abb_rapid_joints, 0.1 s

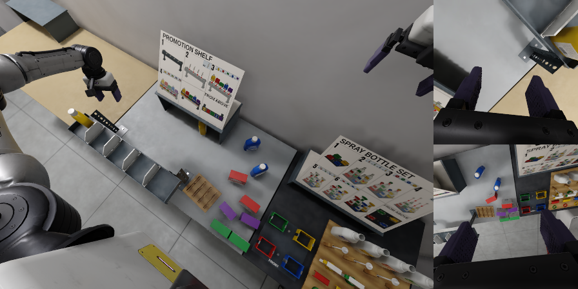R joints 107 20 -94 67 -76 98 -133, 629 -123 1519, 0 0 -100, 0 -100 0, 94. L joints 70 83 -103 71 104 -73 15, 329 677 1165, -23 -14 -96, -53 85 0, 66. Torso joints 676. Base. Head 34 69. Camera 206 32 1799, 30 20 -93, 57 -82 0
T_ROB_R: MoveAbsJ [106.9,20.4,-93.5,66.7,-76.3,98.4,-133.2], vmax, fine, tool0;
T_ROB_R: g_MoveTo 94.0;
T_ROB_L: MoveAbsJ [69.5,83.1,-103.1,71.0,104.4,-72.9,15.3], vmax, fine, tool0;
T_ROB_L: g_MoveTo 66.2;
Set_torso [675.8];
Set_base [0.0,0.0,0.0];
Set_head [34.4,68.8];

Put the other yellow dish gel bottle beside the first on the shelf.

T_ROB_L: MoveAbsJ [72.1,79.0,-107.0,69.1,103.3,-74.8,8.7], vmax, fine, tool0;
Set_base [-0.1,0.0,0.0];
